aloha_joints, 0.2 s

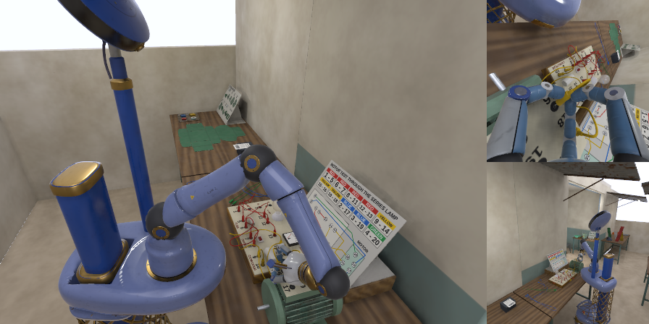R joints -2 47 -36 99 45 100 -113, 402 -14 222, -40 71 -58, 62 67 40, 8, tips 0 -14 134, 9 8 132, -6 8 131. Torso joints 584. Base. Camera 310 -622 909, -3 88 -48, 100 4 1
[-0.043, 0.824, -0.629, 1.733, 0.781, 1.752, -1.968, 0.05, 0.000, -0.014, 0.134, 0.009, 0.008, 0.132, -0.006, 0.008, 0.131, 0.584, 0.000, 0.000, 0.000]

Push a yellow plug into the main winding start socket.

[-0.091, 0.820, -0.679, 1.718, 0.760, 1.733, -1.941, 0.00, 0.000, -0.006, 0.129, 0.004, 0.002, 0.128, -0.004, 0.002, 0.128, 0.584, 0.000, 0.000, 0.000]
